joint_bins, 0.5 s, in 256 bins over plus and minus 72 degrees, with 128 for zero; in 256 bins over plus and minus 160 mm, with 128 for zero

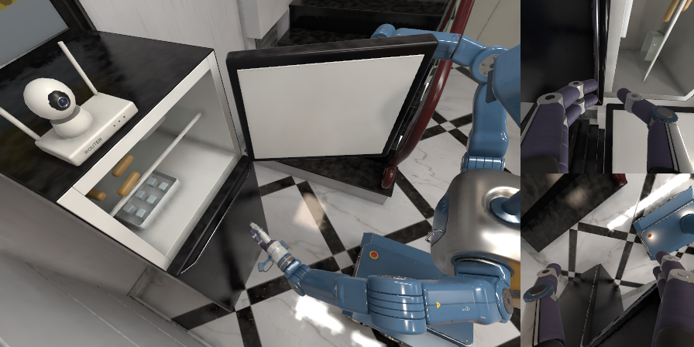R joints 164 24 74 -23 -88 -156, 522 -404 530, 1 1 -100, -86 50 0, 126, tips 0 -75 146, 12 74 147, -12 74 147. L joints 134 28 102 130 -59 8, 727 269 402, 93 -38 2, -2 3 100, 26, tips 0 22 145, 12 -21 147, -12 -21 147. Torso joints 566. Camera 466 538 1221, 34 -49 -80, -89 -44 -11

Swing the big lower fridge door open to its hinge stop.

128 128 128 128 128 128 255 128 128 128 128 128 128 128 128 128 114 130 101 142 138 129 54 128 128 128 128 128 128 128 128 128 128
